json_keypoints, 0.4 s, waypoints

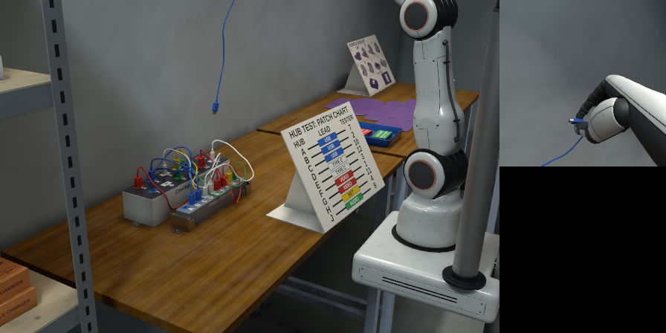R 739 -160 1552, 68 -12 -73, 71 -17 69, 0, tips 17 48 177, 25 73 176, 9 64 89, -14 61 80, -31 60 72. Base. Camera -199 1270 1560, 49 -80 -36, -85 -52 1
{"arm": {"points": [657.9, -145.5, 1639.3, 732.0, -158.1, 1545.2, 746.1, -161.4, 1559.0], "thumb": [17.4, 47.9, 176.6], "index": [25.5, 72.6, 175.9], "middle": [8.9, 63.7, 89.0], "ring": [-14.2, 61.0, 79.6], "little": [-31.2, 59.6, 71.9]}, "base": [0.0, 0.0, 0.000]}

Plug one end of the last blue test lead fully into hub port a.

{"arm": {"points": [657.7, -145.5, 1639.4, 731.9, -158.1, 1545.3, 746.0, -161.5, 1559.1], "thumb": [19.5, 63.4, 172.3], "index": [26.9, 59.5, 170.4], "middle": [8.8, 63.4, 89.6], "ring": [-14.4, 61.3, 79.5], "little": [-30.3, 58.9, 72.7]}}
